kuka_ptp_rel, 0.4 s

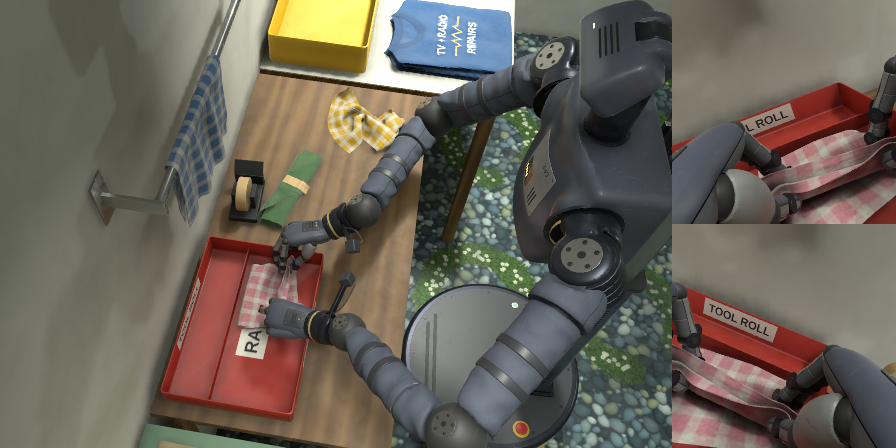R joints 41 15 -72 88 -7 -53 88, 588 68 823, 31 37 -88, 94 -1 33, 0, tips 15 38 125, 24 52 126, 6 53 126, -10 42 60, -21 40 53. L joints 60 52 -96 99 -8 -29 113, 592 175 822, 30 -38 -88, -95 2 -33, 0, tips 15 -38 125, 24 -52 126, 7 -54 126, -10 -41 59, -22 -41 54. Torso joints 707. Base. Camera 444 766 2099, 3 -54 -84, -99 -11 3

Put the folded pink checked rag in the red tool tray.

R: PTP_REL {A1 0.50, A2 0.15, A3 0.19, A4 0.01, A5 2.29, A6 -0.25, A7 -0.85}
R: GRIP(16.4)
R: SET_thumb({thumb_x -0.1, thumb_y -7.8, thumb_z -0.1})
R: SET_index({index_x -0.3, index_y 7.6, index_z -0.3})
R: SET_middle({middle_x -0.3, middle_y 6.7, middle_z -1.0})
R: SET_ring({ring_x 0.1, ring_y -0.1, ring_z 0.4})
R: SET_little({little_x 1.0, little_y -1.4, little_z 3.0})
L: PTP_REL {A1 1.12, A2 -0.10, A3 -0.87, A4 0.10, A5 2.30, A6 0.06, A7 -0.85}
L: GRIP(17.6)
L: SET_thumb({thumb_x -0.2, thumb_y 7.9, thumb_z 0.9})
L: SET_index({index_x 0.0, index_y -8.3, index_z 0.4})
L: SET_middle({middle_x -0.1, middle_y -7.8, middle_z 0.3})
L: SET_ring({ring_x 0.1, ring_y 0.6, ring_z 4.1})
L: SET_little({little_x -0.4, little_y -0.1, little_z 1.6})
